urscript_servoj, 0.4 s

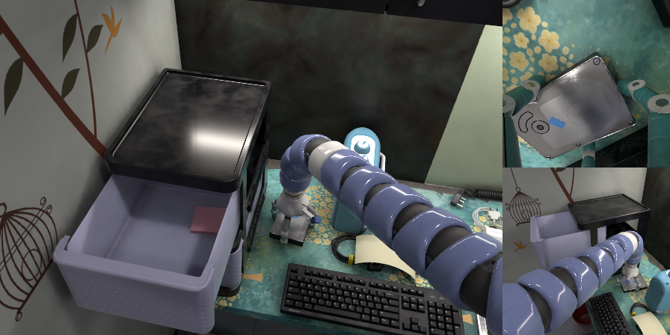R joints -15 23 11 1 8 -26 -74, 886 -225 20, 0 0 -100, 40 91 0, 101, tips 0 -64 148, 44 24 148, -51 35 147. Torso joints 655. Camera 239 332 1060, 61 -39 -69, -54 -84 1
servoj([-0.2684, 0.4098, 0.2001, 0.0213, 0.1331, -0.4465, -1.2955])
rq_move(73)
set_thumb([0.000, -0.064, 0.148])
set_index([0.044, 0.024, 0.148])
set_middle([-0.051, 0.035, 0.147])
set_torso([0.655])

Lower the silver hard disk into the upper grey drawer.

servoj([-0.5002, 0.4230, 0.3558, 0.0321, 0.1938, -0.4886, -1.3613])
rq_move(99)
set_thumb([0.000, -0.045, 0.148])
set_index([0.032, 0.019, 0.147])
set_middle([-0.031, 0.005, 0.144])
